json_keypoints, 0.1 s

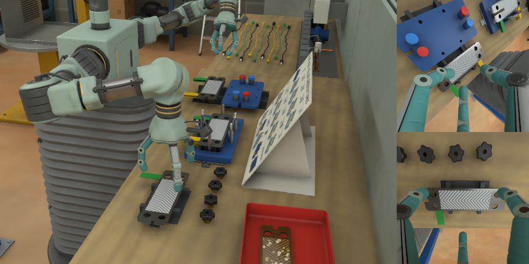R 406 -491 103, 0 0 -100, -49 -87 0, 125, tips 0 -74 146, 64 37 147, -55 32 147. L 386 283 169, 0 -53 -85, 0 -85 53, 45, tips 0 43 146, 22 -12 147, -21 -10 146. Base. Camera 687 -1395 692, -20 87 -46, 97 23 1
{"right": {"points": [406.0, -491.5, 223.0, 441.1, -428.1, 102.9, 370.3, -554.7, 103.0], "thumb": [0.0, -74.0, 146.4], "index": [64.4, 36.8, 146.6], "middle": [-54.9, 31.7, 147.1]}, "left": {"points": [385.9, 345.7, 270.8, 386.3, 255.0, 185.8, 386.1, 310.1, 151.7], "thumb": [0.0, 42.9, 146.5], "index": [22.1, -12.4, 147.1], "middle": [-20.5, -10.4, 146.0]}, "base": [0.0, 0.0, 0.000]}

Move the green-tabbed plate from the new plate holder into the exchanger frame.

{"right": {"points": [405.8, -491.4, 223.1, 440.2, -429.4, 103.0, 370.8, -553.4, 103.2], "thumb": [0.0, -74.1, 146.4], "index": [64.9, 37.1, 146.5], "middle": [-49.9, 29.3, 146.8]}, "left": {"points": [385.7, 345.7, 270.8, 386.1, 255.1, 185.8, 385.9, 309.9, 151.8], "thumb": [0.0, 42.7, 146.3], "index": [21.1, -11.8, 146.8], "middle": [-20.3, -10.2, 145.9]}, "base": [0.0, -0.2, 0.000]}
